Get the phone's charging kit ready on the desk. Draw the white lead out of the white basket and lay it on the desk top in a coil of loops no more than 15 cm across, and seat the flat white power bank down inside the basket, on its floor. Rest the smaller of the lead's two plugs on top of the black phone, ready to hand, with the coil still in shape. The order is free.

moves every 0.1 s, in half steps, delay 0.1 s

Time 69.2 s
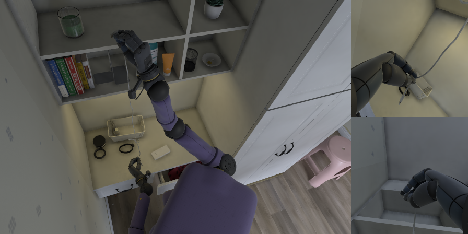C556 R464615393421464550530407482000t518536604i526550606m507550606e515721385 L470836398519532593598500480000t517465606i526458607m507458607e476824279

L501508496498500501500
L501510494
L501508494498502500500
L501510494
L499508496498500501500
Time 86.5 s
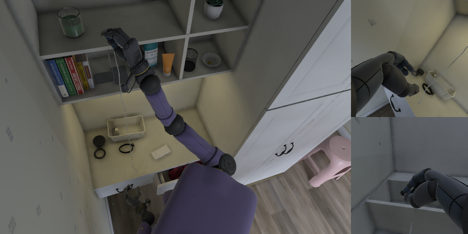C556 R453626407417472548524404486000t518536604i526550606m507550606e515727394 L466845359500533594600501500036t517485606i526434607m507434607e480833243

R482520524499500496500 L503440470520482501500
R480522524497498495500 L503460480515488499500
R477524519497498495500 L500478492
R472530514497498495500
R463542509498494493500 L502498499
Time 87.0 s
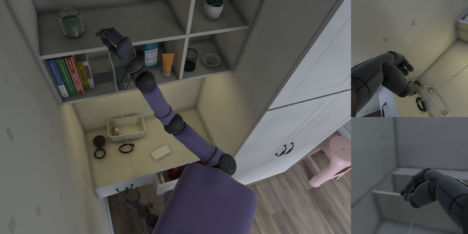C556 R447632414415477548520403488000t518536604i526550606m507550606e514730396 L466833353489520597599500511036t517485606i526434607m507434607e485835241

R452556503496488491500
R450564496496488491500
R450566486496488491500
R449564479496488491500
R450564477496488491500
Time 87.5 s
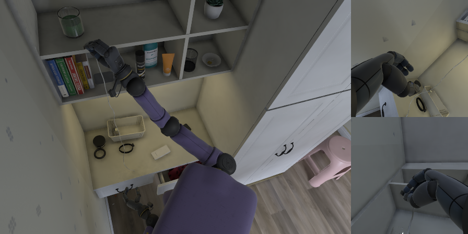C556 R433649413409486540513401494000t518536604i526550606m507550606e510741397 L466833353489520597599500511036t517485606i526434607m507434607e485835241

R455568475496488491500
R460572472496488491500
R467574465497490489500
R475576461497492489500e491558502
R483576459497492489500
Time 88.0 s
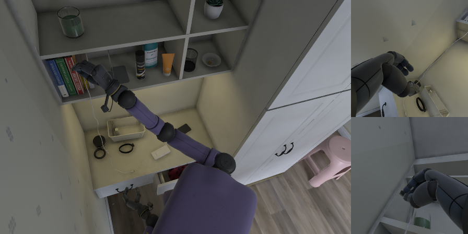C556 R421669405405496531504400498000t518536604i526550606m507550606e506755396 L466833353489521597599500511036t517485606i526434607m507434607e485835241

R495580462497494487500
R513582472496496483500e511566523
R531584483495500480500e527556548
R548582495493504480500e536554554
R559582504493504480500e538556548
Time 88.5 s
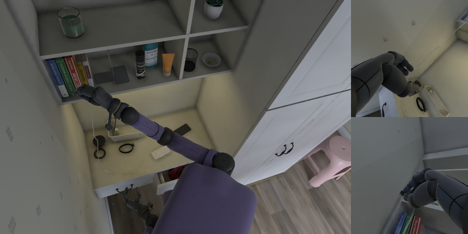C556 R424692398405511528489401503000t518536604i526550606m507550606e510771404 L466833353489520597599500511036t517485606i526434607m507434607e485836241

R564578509494506482500e536558538
R563576511494508484500e536556531
R562574515494512484500
R561576519494512484500
R561574521493514486500
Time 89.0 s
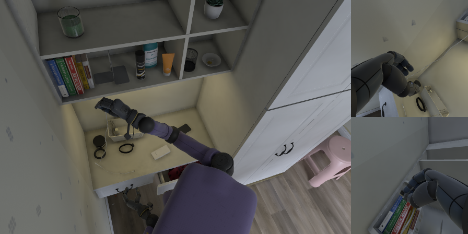C556 R440714402410528534474404510000t518536604i526550606m507550606e521786413 L466833353489521597599500511036t517485606i526434607m507434607e485836241

R561576521493514486500
R561574521494514484500
R561574521494512484500e551542521
R560576525493512486500e555542518
R556576530493514486500e558542516
